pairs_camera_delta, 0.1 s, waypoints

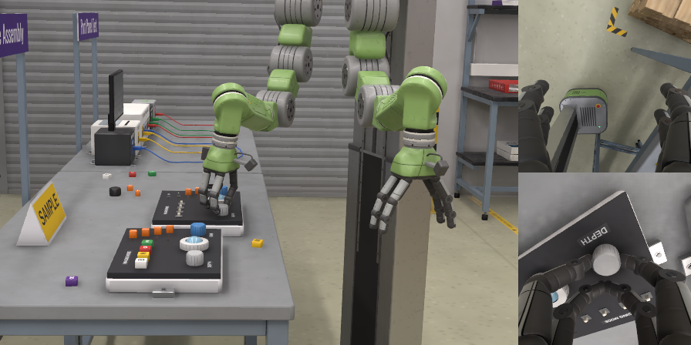R -105 79 1854, -15 95 26, -44 17 -88, 23, tips 19 -18 144, 18 22 144, -18 4 145, -18 -4 145. L 297 96 1492, -3 98 21, -94 5 -34, 126, tips 18 74 147, 18 -74 147, -18 -74 147, -18 74 147. Base. Camera 518, 2 -98 -20

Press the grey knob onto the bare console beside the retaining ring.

R: position x=+0 y=-5 z=-1 rotation rx=+0.3 ry=+0.1 rz=-0.3 grip=-2 thumb thumb_x=+0 thumb_y=-2 thumb_z=+0 index index_x=+0 index_y=+0 index_z=+0 middle middle_x=+0 middle_y=+1 middle_z=+1 ring ring_x=+0 ring_y=-1 ring_z=+1 | L: position x=+0 y=+0 z=+0 rotation rx=-0.2 ry=+0.5 rz=+0.1 | base forward=+0 left=+0 turn_left=+0.0
